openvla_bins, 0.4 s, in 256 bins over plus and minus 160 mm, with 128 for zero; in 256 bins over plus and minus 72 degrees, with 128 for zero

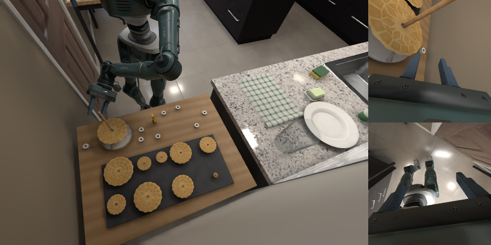R -514 -528 698, -7 48 88, -88 -44 17, 110. L -390 -38 725, -28 96 -5, -62 -22 -76, 42. Base. Camera 758, 7 -48 -88

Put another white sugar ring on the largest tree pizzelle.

128 128 128 128 128 128 255 95 155 129 134 153 119 97 128 128 128
